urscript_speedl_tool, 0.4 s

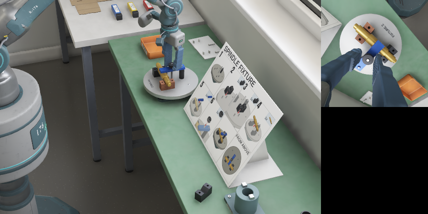R 30 1122 1703, 0 100 0, -67 0 74, 33. Base. Camera 1235, 0 62 79, 100 0 0

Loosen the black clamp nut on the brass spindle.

speedl(in_tool([-0.029, -0.014, 0.000, 0.00, 0.02, 2.22]), a=5)
rq_move(163)
set_base([0.000, 0.000, 0.000])
